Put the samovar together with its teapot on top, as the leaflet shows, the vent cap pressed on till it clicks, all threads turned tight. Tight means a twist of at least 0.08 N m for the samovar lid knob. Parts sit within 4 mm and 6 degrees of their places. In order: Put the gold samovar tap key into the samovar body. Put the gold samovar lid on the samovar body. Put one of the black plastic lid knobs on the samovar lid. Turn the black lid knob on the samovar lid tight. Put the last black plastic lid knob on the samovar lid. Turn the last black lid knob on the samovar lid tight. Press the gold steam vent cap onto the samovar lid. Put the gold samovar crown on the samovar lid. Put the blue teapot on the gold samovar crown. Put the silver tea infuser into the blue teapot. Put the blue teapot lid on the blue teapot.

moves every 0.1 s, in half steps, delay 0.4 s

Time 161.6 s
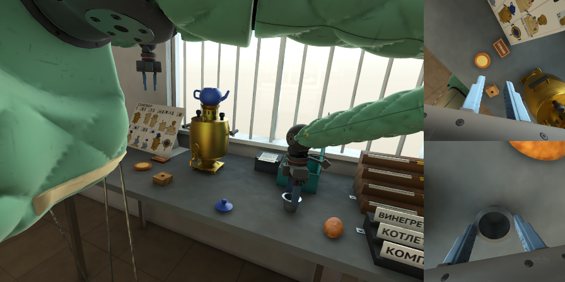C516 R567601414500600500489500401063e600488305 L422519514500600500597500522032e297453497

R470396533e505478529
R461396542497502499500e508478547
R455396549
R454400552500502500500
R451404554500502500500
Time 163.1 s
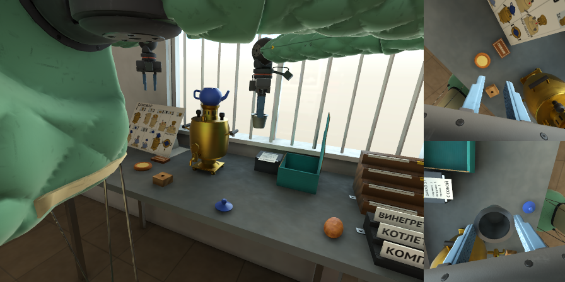C516 R537529449501600500484500401063e602470341 L422519514500600500597500522032e297454497

R440414563
R435430568e461466602
R430444575500502500500e453468608
R427462581e448480611
R425476582e442488612
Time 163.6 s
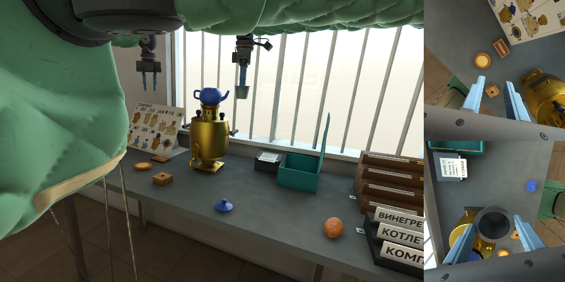C516 R523508465500600499481500402063e597461360 L422519514500600500597500522032e297453497

R425490582e439492606
R435500572
R453508550
R472510529
R489506510
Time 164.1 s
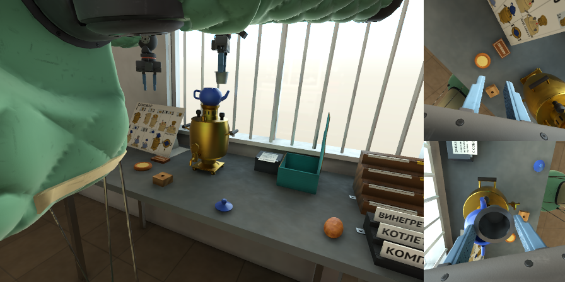C516 R504497488500600499480499402063e585453388 L422519515500600500597500522032e297453497

R500500500
hold
hold
hold
hold
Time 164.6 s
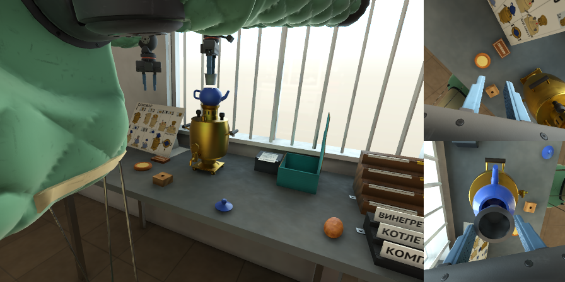C516 R494499498501600499480499402063e576452402 L422519514500600500597500522032e297453497

R502498495
R504498494
hold
hold
hold
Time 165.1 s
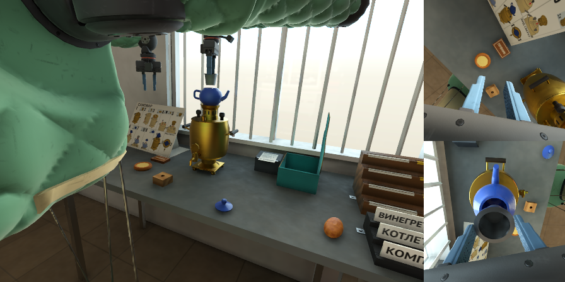C516 R494499499501600499481499402063e576452402 L422519515500600500597500522032e297453497

hold
R501500497
R503504496503502501500
R503506496
R502508495503500501500
R500508496
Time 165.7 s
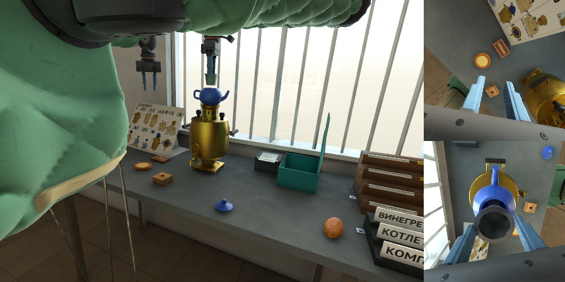C516 R494499498500600499480499402063e576453402 L422519514500600500597500522032e297453497

R501508497501500502500
R499508498
R501508497
R501508497
R500508496
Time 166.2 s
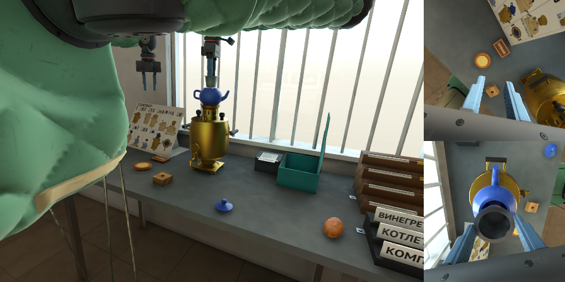C516 R495502498500600501480501402063e577454401 L422519514500600500597500522032e297453497

R500508496
R501508497
R501508497
R500508496
R500508496
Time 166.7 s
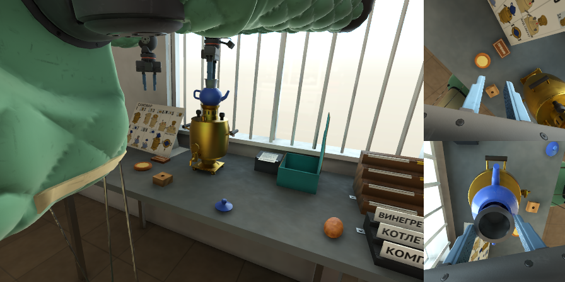C516 R495505498499600501480501402063e577456401 L422519514500600500597500522032e297453497

R503508496
R503508496
R500508496
R500508496
R501508497
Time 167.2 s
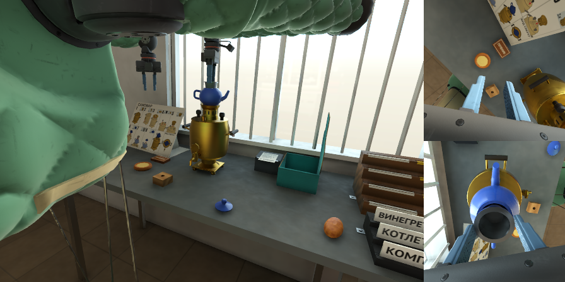C516 R495508498499600501480501402063e577458401 L422519514500600500597500522032e297453497

R501508497
R501508497
R500506496
R500504496
R501504497
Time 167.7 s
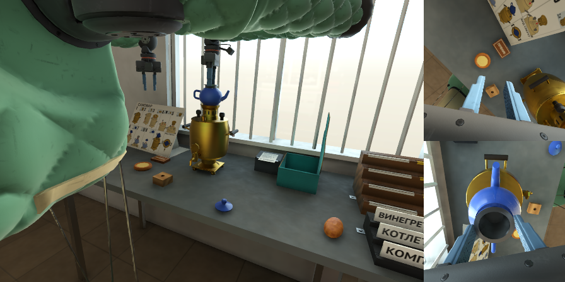C516 R495511498499600501480501402063e578460401 L422519514500600500597500522032e297453497

R501502497
R501498497
hold
hold
hold
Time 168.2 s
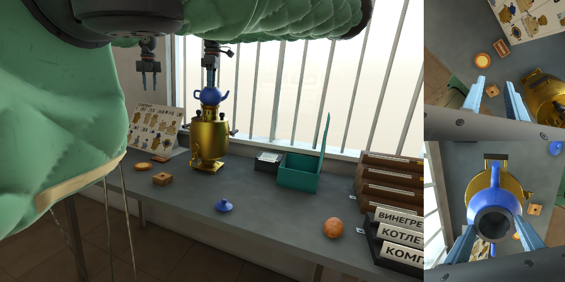C516 R495513498499600501480500402063e578460402 L422519514500600500597500522032e297453497

hold
hold
R500498496500500500515
hold
hold
R501496497
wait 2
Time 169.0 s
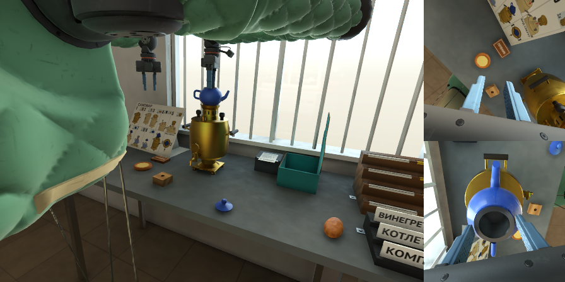C516 R495513498499600500480500402078e577460402 L422519514500600500597500522032e297453497

hold
R502478495
R503458487
R509450460
R517456427
R522478397501496502500
R524508383501492502500
R523542386500486504500e546532421
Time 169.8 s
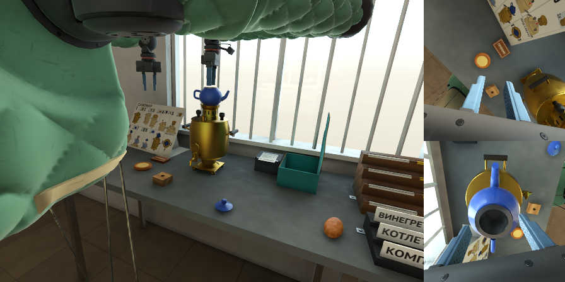C516 R495508497499600501480500402078e579457399 L422519515500600500597500522032e297453497

R518566397500482504500e539540427
R514584406498478505500
R513590413499476507500
R513590418499474507500
R512594416499472507500e522554433 Le513500507
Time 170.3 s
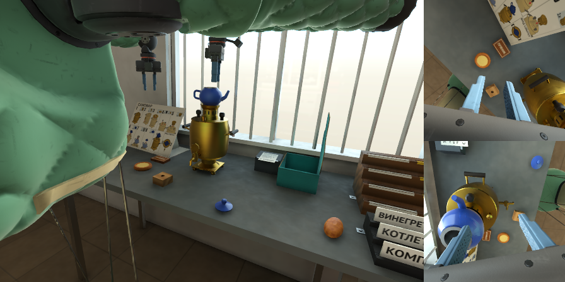C516 R500508472498600502486502401078e589459381 L422519514500600500597500522032e297453497

R511594419497470508500e521548434
R512594420497470508500
R512596420497472508500
R513594422499472507500
R514598424498472505500e505538444
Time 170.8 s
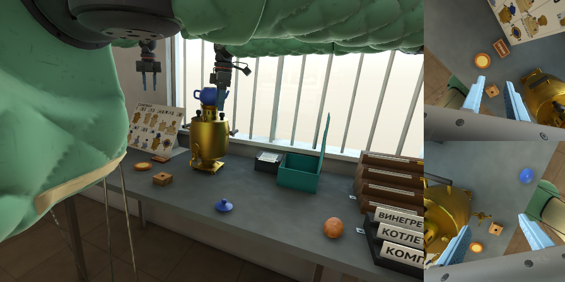C516 R503535447491600500512501401078e599476357 L422519514500600500597500522032e297453497

R512600429496474506500
R509602437496476506500
R509608442497478504500
R508604454497482504500e496538484
R505598464497486504500e495534498
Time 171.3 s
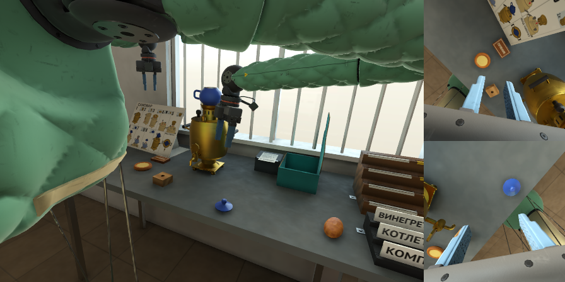C516 R506563426485599495539501408078e601488338 L422519514500600500597500522032e297453497

R503576479499490503500
R500548491
R500526496
hold
hold
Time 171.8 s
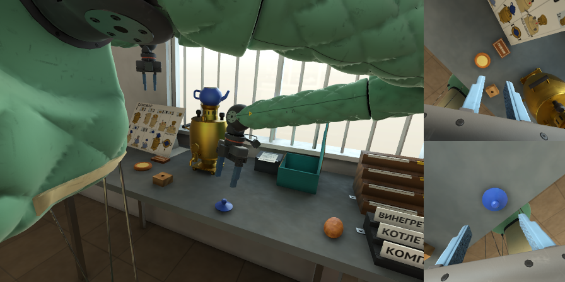C516 R508591413482598489554500416078e600498332 L422519514500600500597500522032e297453497

hold
hold
hold
R498498501
R496496502
hold
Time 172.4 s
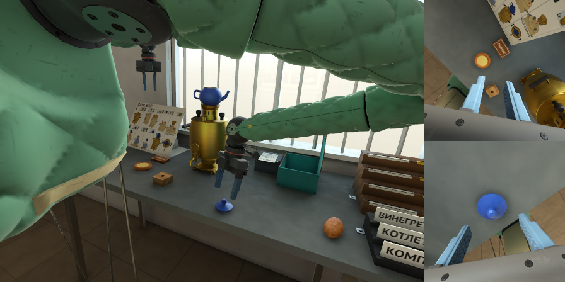C516 R509596413482598489555501416078e600499332 L422519514500600500597500522032e297453497

hold
hold
R499510498500500500460
R499522498499500498460
R499530498499500498460
R498532496502498499480
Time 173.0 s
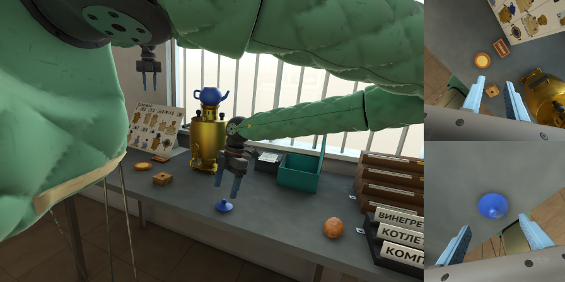C516 R508596413482598489555501416078e600499333 L422519514500600500597500522032e297453497

R498532496
R499526498499500498500
R499514498
hold
hold
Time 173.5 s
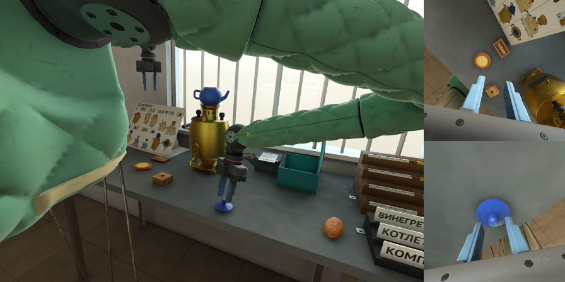C516 R508603413483598489556500417035e599502334 L422519514500600500597500522032e297453497

R499496498500500500474
hold
R499498498
hold
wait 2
R499498498500500500492
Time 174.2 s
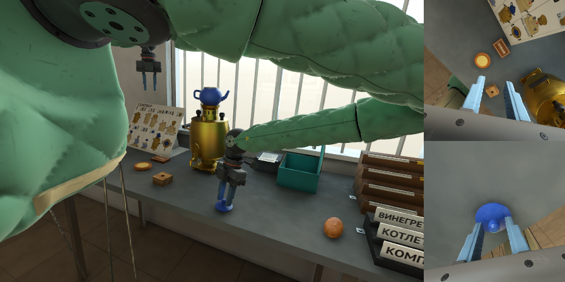C516 R508606413483598488555499417035e599504336 L422519514500600500597500522032e297453497

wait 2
R499480498
R497458499e504480504
R498430505e506470504
R497408513e507464505
R492394524500500500500e507462514
R491390536e504460530
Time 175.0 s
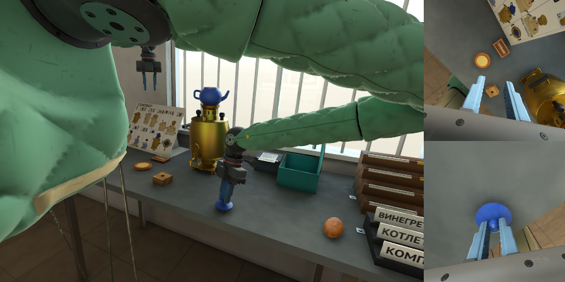C516 R508602413483598488555500417017e599502335 L422519514500600500597500522032e297453497

R489388546e501462542
R487392551500500500500e501462547
R486392558e498462555
R487398560e493464562
R486400561e493464562
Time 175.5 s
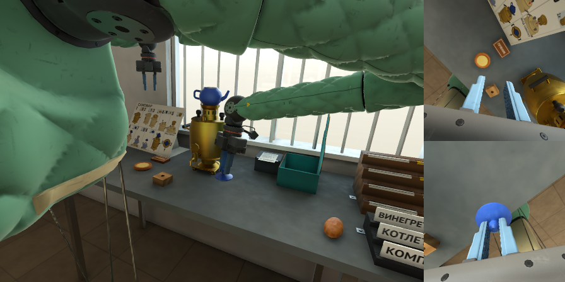C516 R507574421483598489555500417017e601491339 L422519514500600500597500522032e297453497

R487400563e491460563
R488400566
R488402566
R488400566
R487398564e480456563
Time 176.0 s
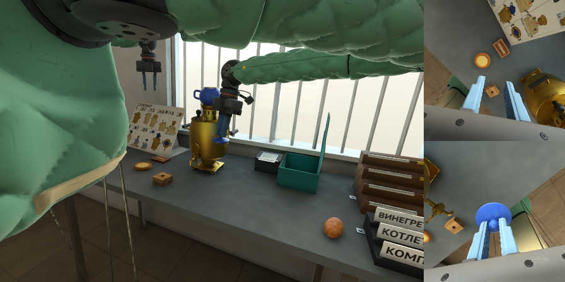C516 R504549436483598489555500417017e600482350 L422519514500600500597500522032e297453497

R489398563e480452559
R490398565
R490408570501500502500
R489418581
R486438594e459476583
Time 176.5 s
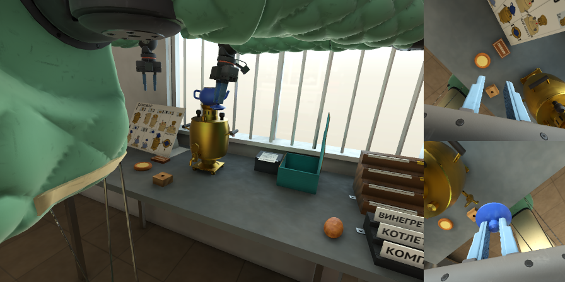C516 R501522455483598489555500417017e596470366 L422519514500600500597500522032e297453497

R482456603e450478592
R479476602e448486588
R481492592e449500581
R487502567
R491508540
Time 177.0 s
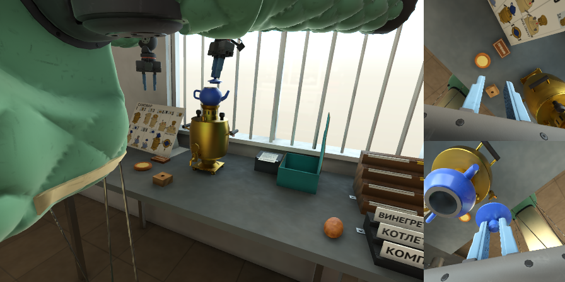C516 R498501478482598489555500417017e588460384 L422519514500600500597500522032e297453497

R498508514
hold
hold
R499498498
hold
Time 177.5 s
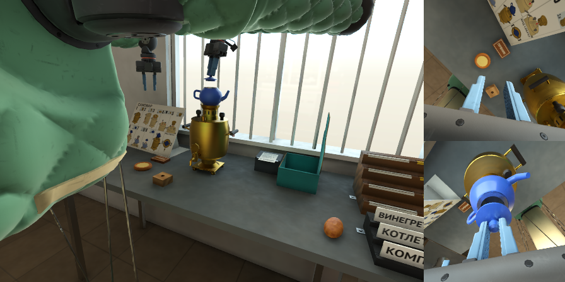C516 R494500498482598489555500417017e578458401 L422519515500600500597500522032e297453497

R501502497
R503506496
R502508495
R502508495
R502506495
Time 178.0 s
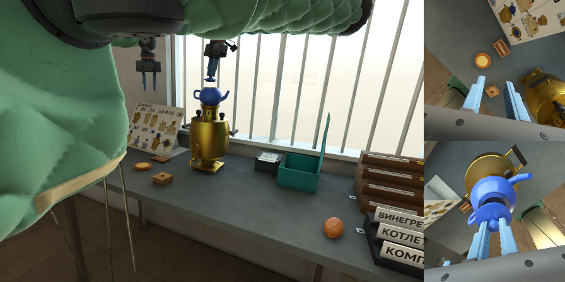C516 R494501498483598489555500417017e577458401 L422519515500600500597500522032e297453497

R501506497
R501508497
R501508497
R501508497
R501508497
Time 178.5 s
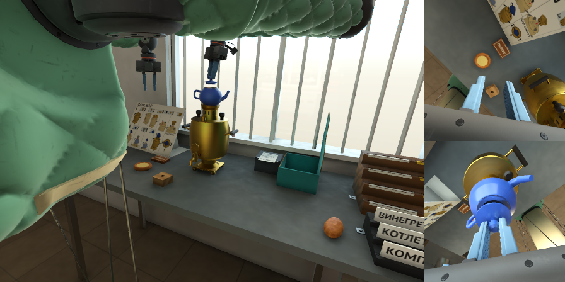C516 R494504498482598489555500417017e578460401 L422519514500600500597500522032e297453497

R500508496
R500506496
R503506496
R503504496
R501502497
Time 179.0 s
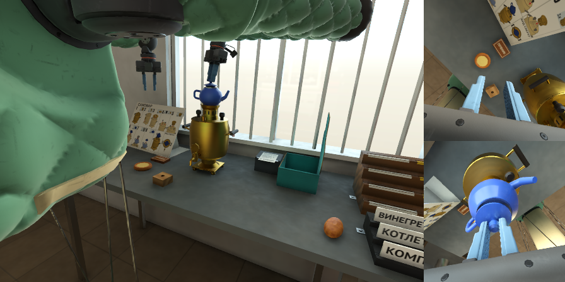C516 R494507498482598489555501417017e578461401 L422519514500600500597500522032e297453497

hold
R500500496
hold
hold
R501498497
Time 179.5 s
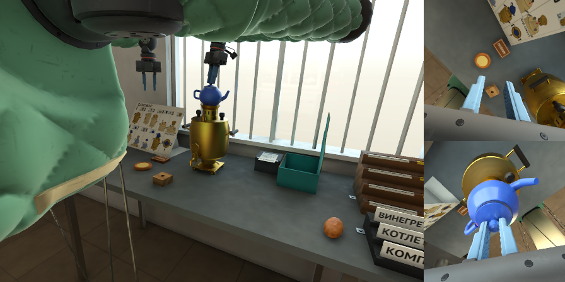C516 R494508498483598489555500417017e578462401 L422519514500600500597500522032e297453497

hold
hold
hold
R500498496500500500517
hold
hold
R503496496
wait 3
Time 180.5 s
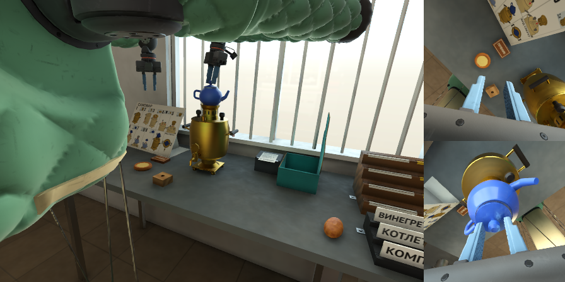C516 R494509498483598489555500417034e578462401 L422519514500600500597500522032e297453497

hold
hold
R502498495
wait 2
R500480496
R500462496
R502440486
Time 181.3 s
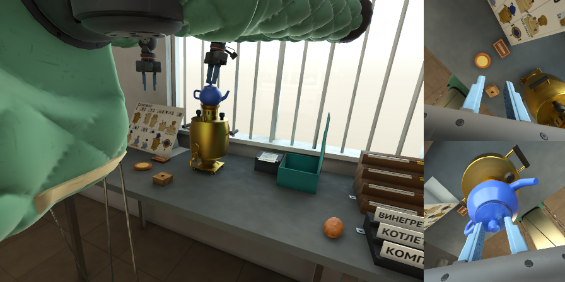C516 R495509498483598489555500417034e578462401 L422519514500600500597500522032e297453497

R507426470
R516422443
R522430418e529474450
R524454401e537482435
R527478393500500500500
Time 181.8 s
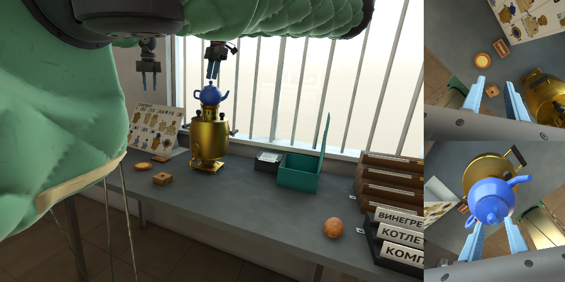C516 R495502497483598489555500417034e578459400 L422519515500600500597500522032e297453497

R526500400
R523508408
R516516434
R511518459
R505510479
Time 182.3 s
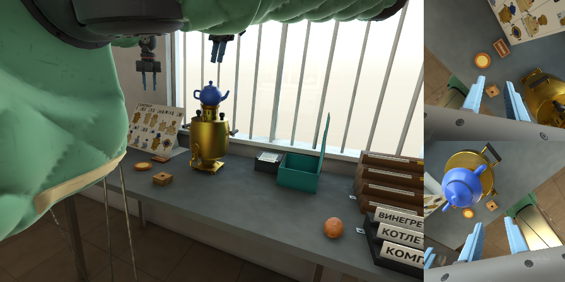C516 R500487475483598490555501417034e587453383 L422519514500600500597500522032e297453497

R500502491
hold
hold
hold
hold
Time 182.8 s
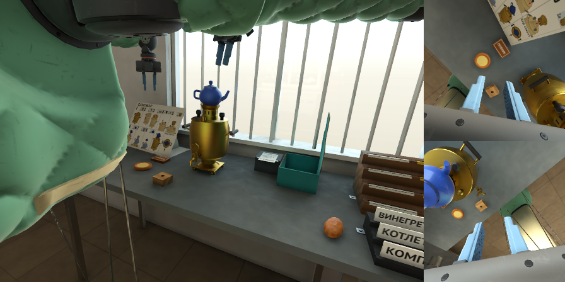C516 R504491460483598489555501417034e593456370 L422519514500600500597500522032e297453497

hold
hold
hold
hold
hold
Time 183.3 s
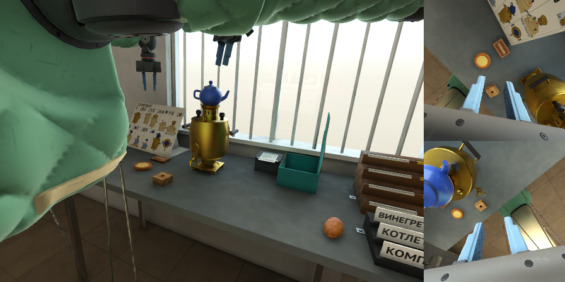C516 R504491460483598489555500417034e593456370 L422519514500600500597500522032e297453497

hold
hold
hold
hold
hold
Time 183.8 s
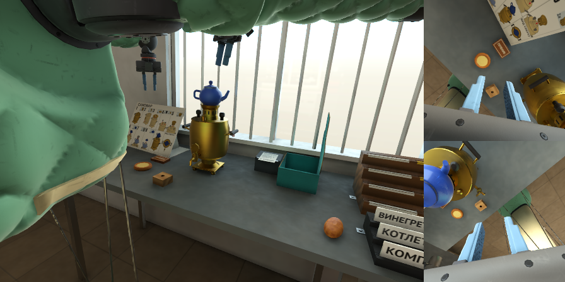C516 R504491460483598489555500417034e593456370 L422519514500600500597500522032e297453497

done
